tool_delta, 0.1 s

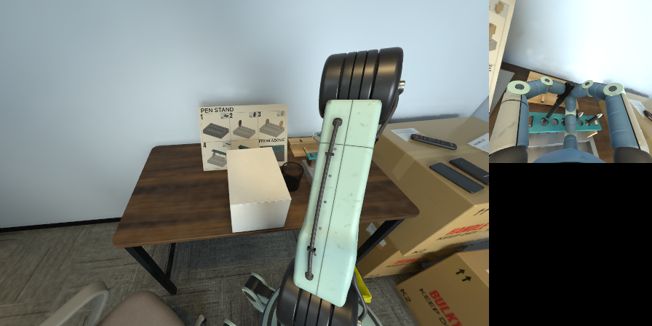R 350 433 670, 13 14 98, 99 3 -13, 8, tips 0 -17 133, 6 5 132, -9 5 131. Base. Head -58 42. Camera 1384, 0 67 74, 100 0 0

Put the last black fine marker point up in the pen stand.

R483500502500500500492t500509494i499495498m500495499 B500500500
